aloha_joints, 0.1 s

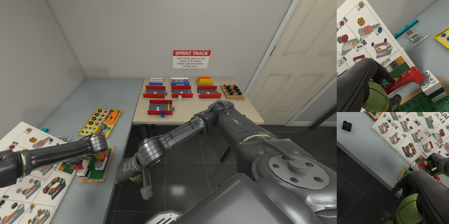R joints 63 35 -93 128 42 -57 33, 309 8 888, -1 -1 -100, 40 92 -1, 27, tips 15 18 125, 15 76 125, 7 44 74, -10 40 66, -21 39 59. L joints 84 15 -123 83 50 -90 141, 546 181 848, 15 18 -97, -51 -83 -23, 10, tips 15 -30 122, 16 -64 125, 7 -45 65, -10 -41 59, -22 -41 53. Torso joints 468. Base. Camera 95 -41 1440, 62 -36 -70, -50 -87 0
[1.468, 0.268, -2.145, 1.446, 0.869, -1.578, 2.465, 0.10, 0.015, -0.030, 0.122, 0.016, -0.064, 0.125, 0.007, -0.045, 0.065, -0.010, -0.041, 0.059, -0.022, -0.041, 0.053, 1.095, 0.613, -1.629, 2.231, 0.728, -0.994, 0.577, 0.28, 0.015, 0.018, 0.125, 0.015, 0.076, 0.125, 0.007, 0.044, 0.074, -0.010, 0.040, 0.066, -0.021, 0.039, 0.059, 0.468, 0.000, 0.000, 0.000]

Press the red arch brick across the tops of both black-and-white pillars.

[1.468, 0.267, -2.146, 1.444, 0.869, -1.577, 2.464, 0.16, 0.015, -0.024, 0.124, 0.015, -0.069, 0.126, 0.006, -0.044, 0.073, -0.010, -0.041, 0.064, -0.022, -0.040, 0.057, 1.095, 0.612, -1.629, 2.230, 0.729, -0.993, 0.576, 0.29, 0.015, 0.018, 0.125, 0.015, 0.076, 0.125, 0.007, 0.044, 0.073, -0.010, 0.040, 0.066, -0.021, 0.039, 0.059, 0.468, 0.000, 0.000, 0.000]
